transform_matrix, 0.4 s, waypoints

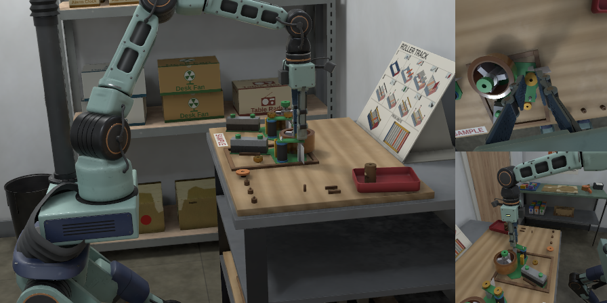R 536 132 109, 1 1 -100, 6 -100 0, 23. Base. Camera 160 -1558 614, 10 95 -31, 99 -12 -5
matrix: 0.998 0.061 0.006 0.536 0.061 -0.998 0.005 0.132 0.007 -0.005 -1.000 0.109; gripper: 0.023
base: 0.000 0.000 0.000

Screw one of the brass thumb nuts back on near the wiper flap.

matrix: 0.999 0.054 0.006 0.536 0.054 -0.999 0.005 0.134 0.006 -0.005 -1.000 0.109; gripper: 0.033
